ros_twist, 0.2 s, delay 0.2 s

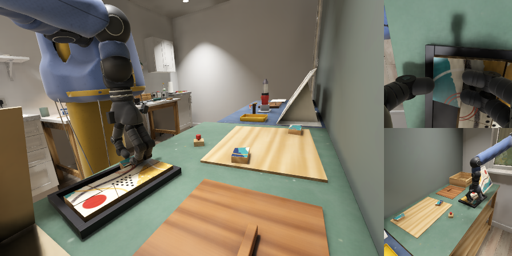R 543 -408 33, 0 0 -100, 98 -20 0, 36, tips 0 -30 159, 15 28 160, -15 29 160. Camera 929 -769 242, -43 87 -25, 90 42 -7

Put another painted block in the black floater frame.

twist: {linear: {x: 0.000, y: 0.000, z: 0.000}, angular: {x: 0.00, y: 0.00, z: 0.00}}
gripper: {position: 0.043}
thumb: {thumb_x: 0.000, thumb_y: -0.015, thumb_z: 0.001}
index: {index_x: 0.000, index_y: 0.015, index_z: 0.001}
middle: {middle_x: 0.000, middle_y: 0.015, middle_z: 0.002}
